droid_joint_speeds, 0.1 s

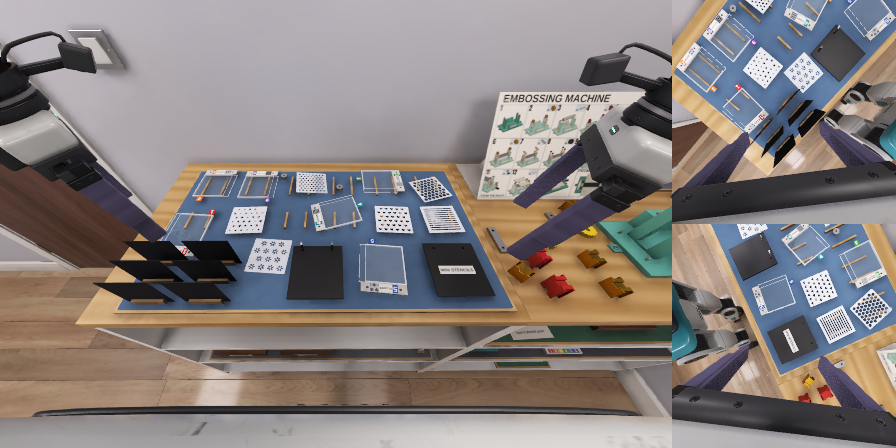R joints 95 74 -74 115 -73 99 -12, 384 -306 1074, 4 19 -98, 84 -54 -8, 128. L joints 115 71 -95 112 -75 99 2, 402 333 1082, 6 -6 -100, -64 -77 0, 128. Torso joints 389. Base. Head 0 50. Camera 147 0 1354, 64 0 -77, 0 -100 0

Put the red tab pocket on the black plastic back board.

[0.40, -0.26, -0.40, -0.04, -0.11, 0.04, 0.70, 0.00, 0.01, -0.01, 0.00, -0.01, 0.01, 0.01, 0.00, 0.00, -0.003, 0.000, 0.000, 0.00, 0.00, 0.00]
